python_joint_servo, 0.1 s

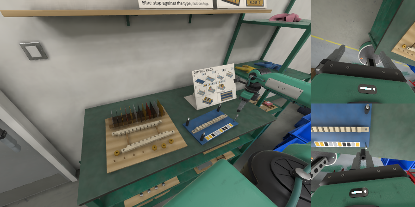R joints 84 105 -89 85 -88 85 -28, 330 -788 149, 0 1 -100, 13 -99 0, 16. L joints 99 55 -87 107 98 -98 53, 553 287 264, 0 0 -100, 0 -100 0, 110. Torso joints 620. Base. Head -32 38. Camera 127 -47 623, 67 -41 -62, -53 -85 0
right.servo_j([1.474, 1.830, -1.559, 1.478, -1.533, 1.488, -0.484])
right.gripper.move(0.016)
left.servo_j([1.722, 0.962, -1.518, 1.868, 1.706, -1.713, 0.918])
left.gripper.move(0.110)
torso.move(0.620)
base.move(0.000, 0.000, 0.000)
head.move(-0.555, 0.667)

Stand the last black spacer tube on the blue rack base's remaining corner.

right.servo_j([1.457, 1.820, -1.588, 1.435, -1.521, 1.438, -0.512])
right.gripper.move(0.008)
